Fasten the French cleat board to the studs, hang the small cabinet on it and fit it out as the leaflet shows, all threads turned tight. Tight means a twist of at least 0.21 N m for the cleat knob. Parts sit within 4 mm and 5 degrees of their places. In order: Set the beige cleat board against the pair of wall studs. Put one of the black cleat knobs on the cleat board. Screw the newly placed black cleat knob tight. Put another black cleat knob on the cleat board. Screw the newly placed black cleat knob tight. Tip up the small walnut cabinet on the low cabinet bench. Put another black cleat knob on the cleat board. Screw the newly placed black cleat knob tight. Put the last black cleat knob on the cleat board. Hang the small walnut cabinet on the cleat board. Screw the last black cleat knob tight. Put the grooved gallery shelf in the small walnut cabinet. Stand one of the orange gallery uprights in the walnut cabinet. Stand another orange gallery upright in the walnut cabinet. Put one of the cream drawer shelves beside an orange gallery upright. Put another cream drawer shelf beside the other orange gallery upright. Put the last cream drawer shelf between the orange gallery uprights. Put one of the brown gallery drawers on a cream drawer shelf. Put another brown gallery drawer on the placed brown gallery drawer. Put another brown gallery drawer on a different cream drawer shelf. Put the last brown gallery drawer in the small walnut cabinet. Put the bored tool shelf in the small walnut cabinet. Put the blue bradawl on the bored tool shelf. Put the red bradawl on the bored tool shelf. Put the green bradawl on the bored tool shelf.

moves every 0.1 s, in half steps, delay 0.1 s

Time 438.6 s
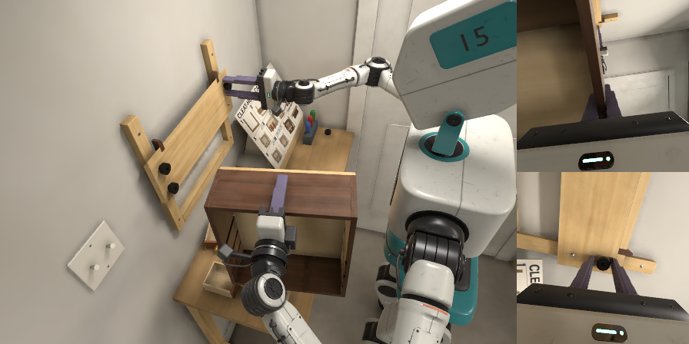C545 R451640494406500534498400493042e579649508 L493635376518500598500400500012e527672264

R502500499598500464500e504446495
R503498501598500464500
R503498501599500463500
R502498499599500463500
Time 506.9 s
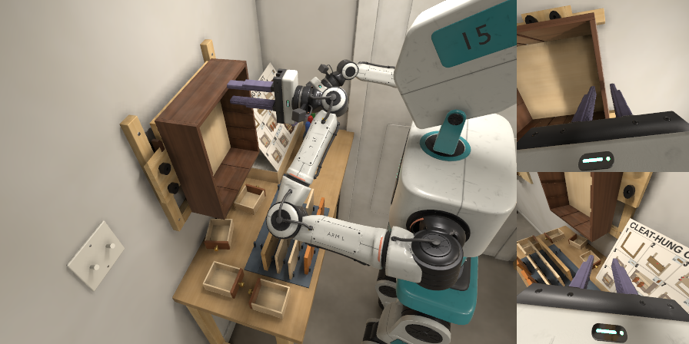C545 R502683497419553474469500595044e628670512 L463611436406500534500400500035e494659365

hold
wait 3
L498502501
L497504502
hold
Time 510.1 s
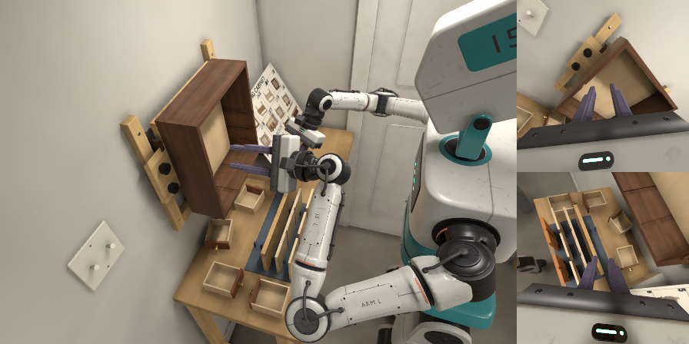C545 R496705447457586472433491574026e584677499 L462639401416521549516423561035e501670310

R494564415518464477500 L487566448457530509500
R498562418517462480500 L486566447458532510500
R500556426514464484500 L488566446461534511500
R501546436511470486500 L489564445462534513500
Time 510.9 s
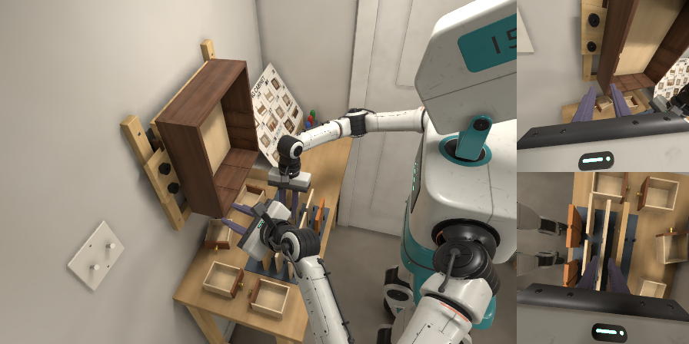C545 R495726419493598480406500535026e558678476 L456668378439543566562473574035e523663267

L490556451474536516500
R500500500 L490548460480530513500
L494536471485522510500
L497524481488514506500
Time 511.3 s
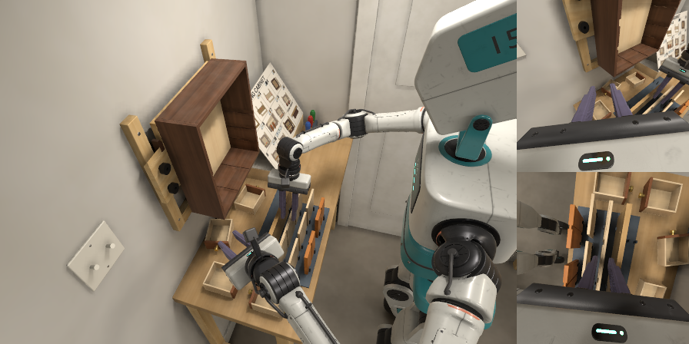C545 R495727418493598481406500534026e558678475 L454679368450550571579493561035e531659260

L500510491493508504500
hold
hold
L500500500
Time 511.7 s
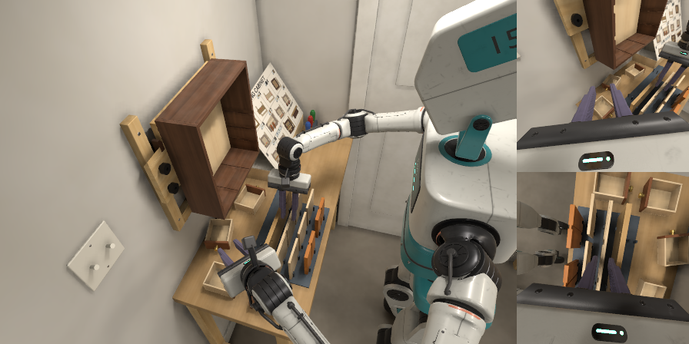C545 R495727418493598480406500534026e558678475 L454683364455553572585500553035e532658259

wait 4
R497500499
hold
hold
hold
R500506500
R500512500
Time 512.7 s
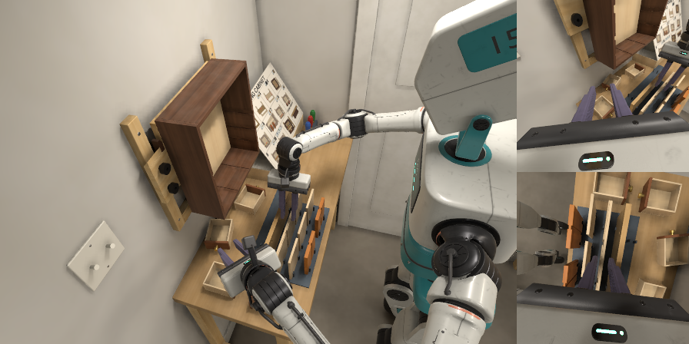C545 R494727418493598480406500534026e558678475 L454683364455553572585500553035e532658259

R500522500
R500528500
R500536500
R499540498
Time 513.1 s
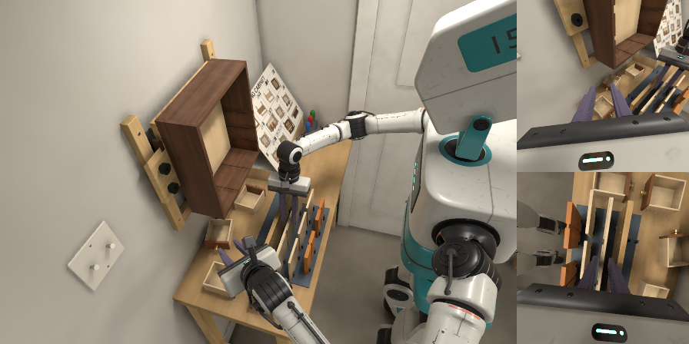C545 R494731418493598480406500534026e559680475 L454683364455553572585500553035e532658259

R499538498
R500532500
R500524500
R500516500501500502474
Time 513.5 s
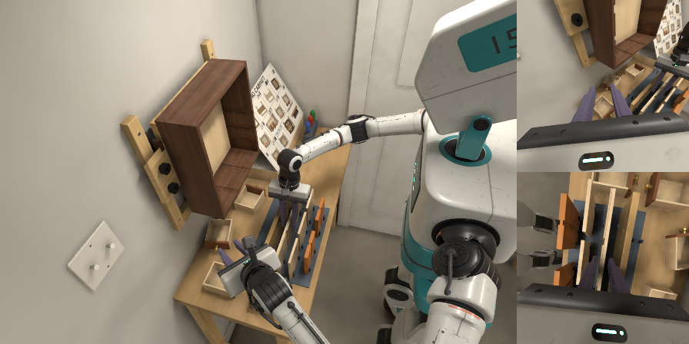C545 R494739418493598480406500534026e560683474 L454683364455553572585500553035e532658259

hold
hold
hold
hold
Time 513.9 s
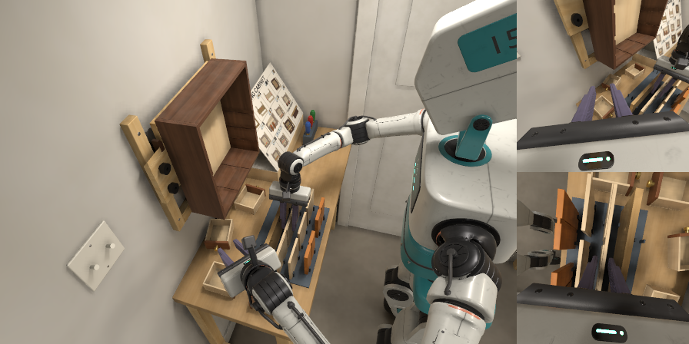C545 R494741418492598481406499534022e560684474 L454683364455553572585500553035e532658259

hold
R498498501500500500500
R498494501
R498488501
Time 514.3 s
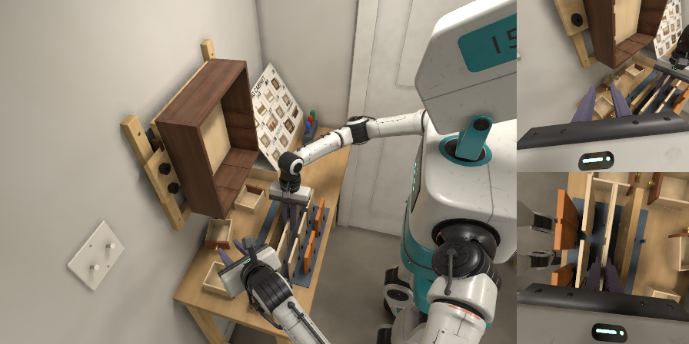C545 R494741418493598481406500534010e560684474 L454683364455553572585500553035e532658259

R498474501 L500500500
R498464501
R500454500502500504500
R500446500502500508500
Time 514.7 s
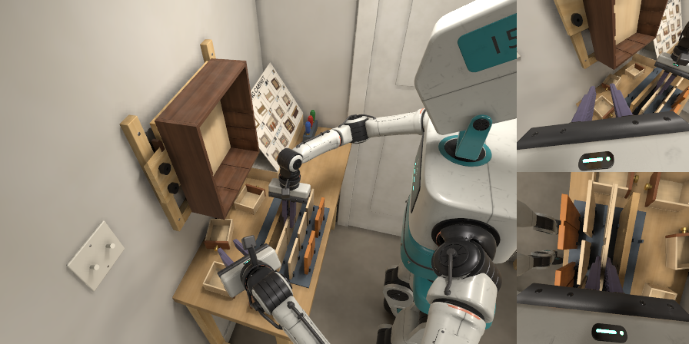C545 R494737418493598481406500534009e560682474 L454683364455553572585500553035e532658259

R503436501501502515500e504476525
R504428503503504523500
R505424504506504533500
R501424506507502539500
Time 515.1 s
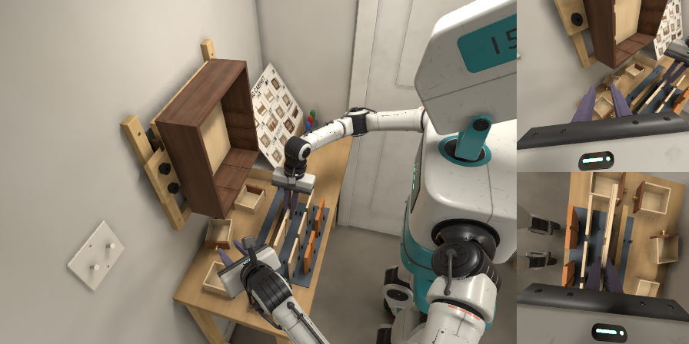C545 R494725418484597482407491535009e561678479 L453683364455553572585500553035e532659259

R497430508509502543500
R491438509510502545500
R487444509512500545500
R484448508513498547500
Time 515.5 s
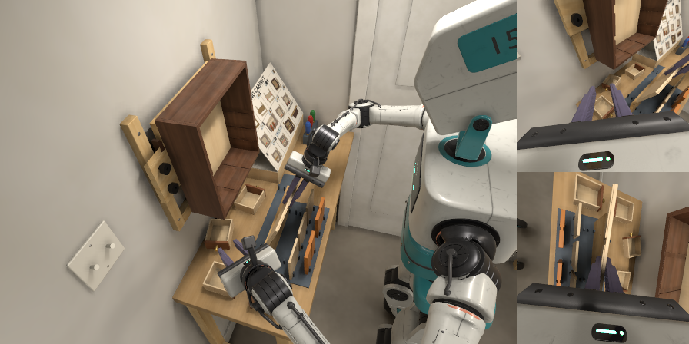C545 R494708420451586490417457536009e566675486 L454683364455553572585500553035e532659259

R482450509515498546500
R483452511516500544500
R481454512519500544500
R479454511519500544500
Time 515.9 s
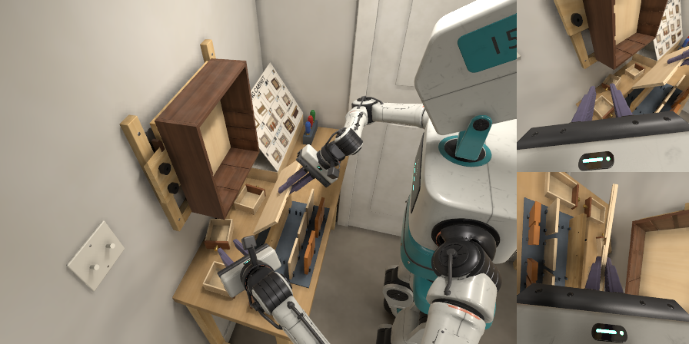C545 R490697422424565498437428529009e569675490 L454683364455553572585500553035e532659259

R477450512519502544500
R478448514520504544500
R478444514520504544500
R478438514520504544500
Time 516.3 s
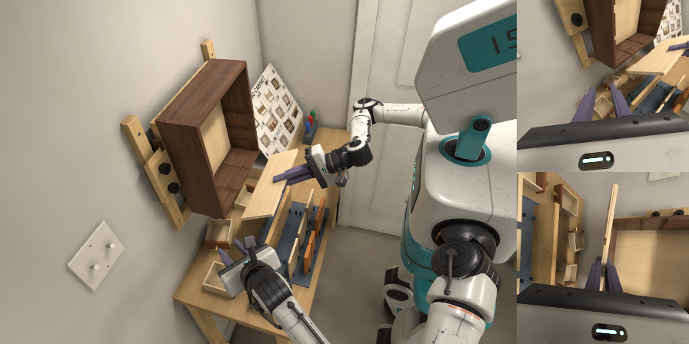C545 R486688424408540505462410519009e571677490 L454683364455553572585500553035e532659259

R479438516520504539500
R481444515517504532500e497492499
R481458512512504523500e496490500
R484472508507502514500
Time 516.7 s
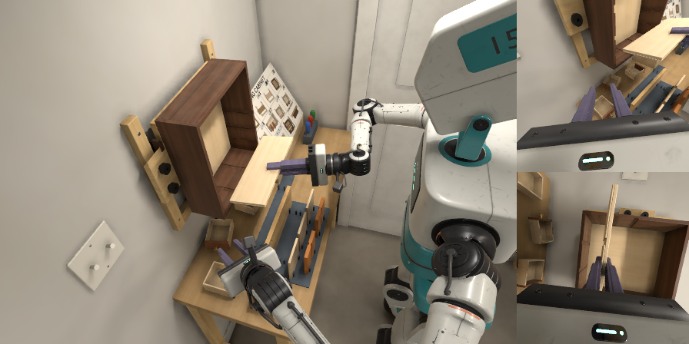C545 R481674428401507512493400504009e571678490 L454683364455553572585500553035e532658259

R489486506504502507500
R492494506
R496496502501500502500
hold
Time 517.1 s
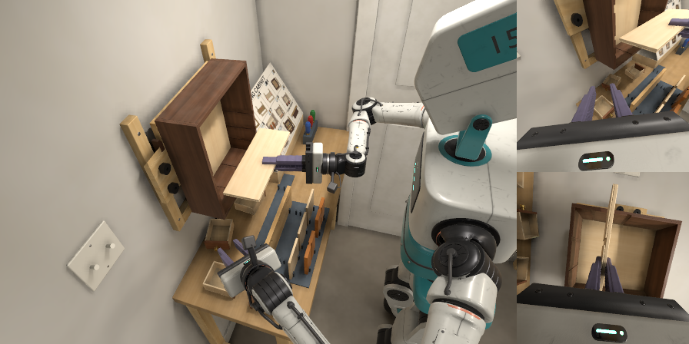C545 R478671429401500514500400500009e570677490 L454683364455553572585500553035e532658259

hold
R500500500
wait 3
R496500500
R491500500
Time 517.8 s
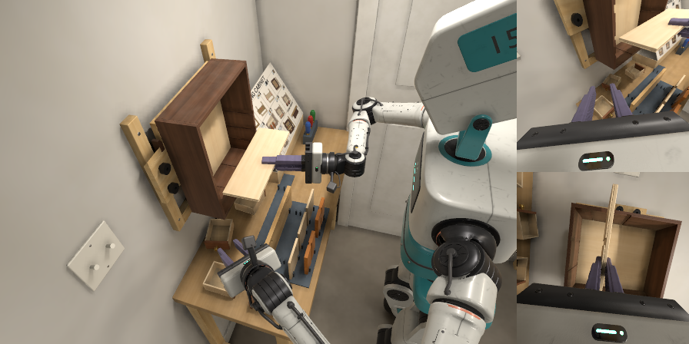C545 R478670429401500514500400500009e571677490 L454683364455553572585500553035e532658259

R488498502
R488498504
R489498506
R489498506
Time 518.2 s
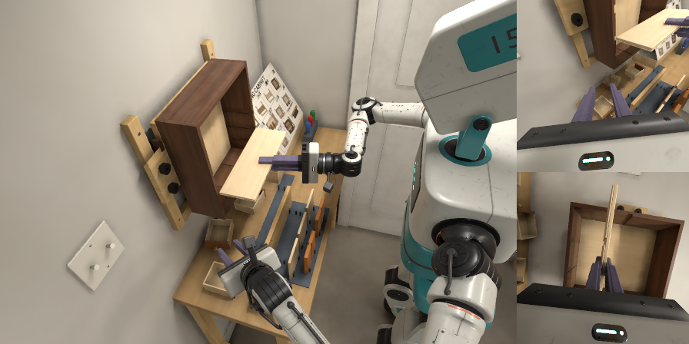C545 R475671430401500514500400500009e570677490 L454683364455553572585500553035e532658259

R488498504
R485498506
R480498506
R473500509
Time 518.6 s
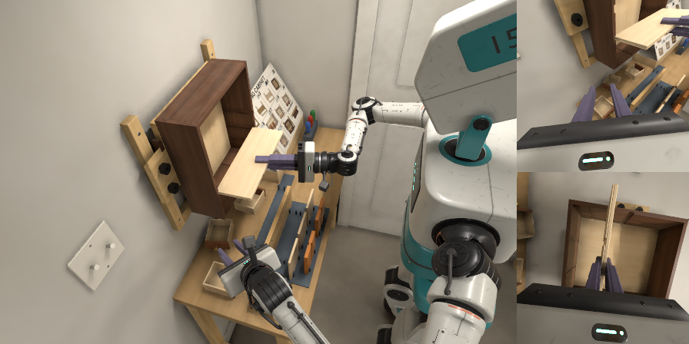C545 R472670431401500514500400500009e570676490 L454683364455553572585500553035e532658259

R466500513
R458498515e493488499
R455498517e489486497
R455500517
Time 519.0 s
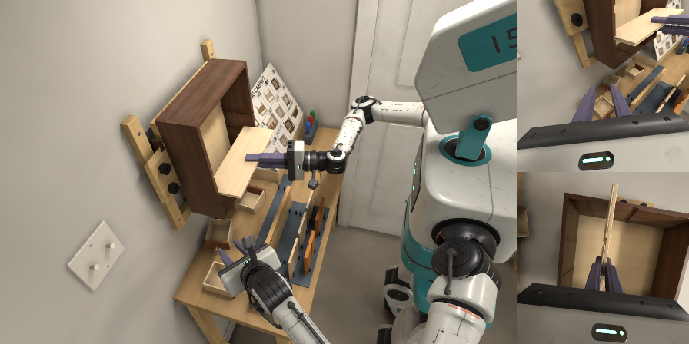C545 R464670434401500514500400500009e569675490 L454683364455553572585500553035e532658259

R456500519501500502500
R457498518
R462498513
R469500509
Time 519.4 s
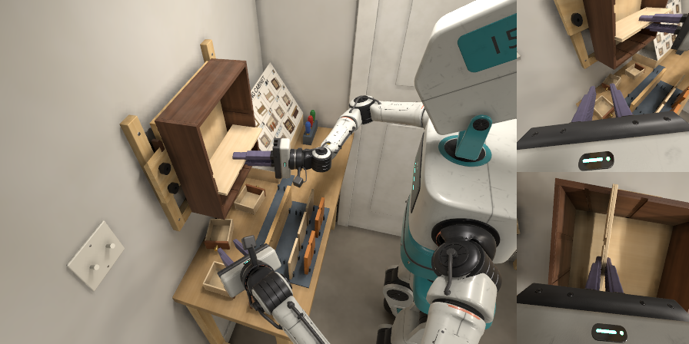C545 R454670438401499514501400500009e567673488 L454683364455553572585500553035e532658259

R478500509
R484498508
R487500505
hold
